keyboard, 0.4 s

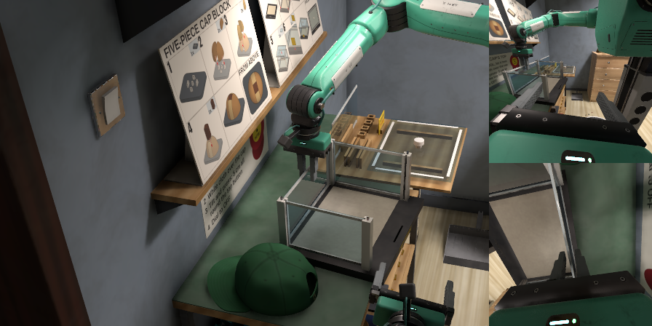R 87 871 1350, 0 100 1, -88 -1 48, 19. L 240 797 860, 32 5 95, 93 16 -33, 110. Base. Camera 1810, -5 52 85, 100 9 0

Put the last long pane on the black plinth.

R> d2 r35 w3
